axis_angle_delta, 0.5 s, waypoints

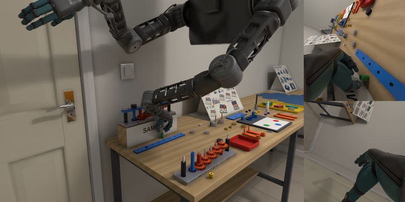R 744 -135 534, 53 -72 -44, 75 64 -15, 96, tips 15 -12 123, 21 106 124, 4 106 125, -13 107 122. L 220 -187 49, -10 -41 -90, 97 -23 0, 23, tips 15 -28 124, 24 -66 126, 6 -66 125, -10 -40 66. Base. Camera 923 579 451, -62 -75 -23, -77 64 -2

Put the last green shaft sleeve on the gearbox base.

right position: 0.0 0.0 0.0
left position: 0.2 0.0 -2.2; rotation: 0.45 0.08 0.89 0.1; gripper: 2.3; thumb: 0.0 0.0 0.0; index: 0.0 0.0 0.0; middle: 0.0 0.0 0.0; ring: 0.0 0.0 0.0
base: 0.0 0.0 0.0
